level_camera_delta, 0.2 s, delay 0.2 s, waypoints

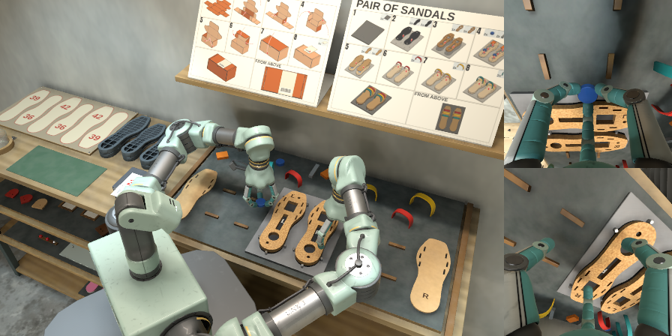R 223 992 860, 0 100 1, -93 0 38, 110, tips 0 -63 147, 55 31 147, -55 32 146. L 5 1010 1016, 2 100 0, -7 0 100, 26, tips 0 20 146, 18 -10 147, -19 -11 146. Base. Camera 1076, -1 65 76, 100 2 0

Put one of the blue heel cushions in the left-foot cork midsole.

R499500500499500500501t500499500i500500500m501500500 L535495399500499502486t500495498i492504497m507504497 B500500500
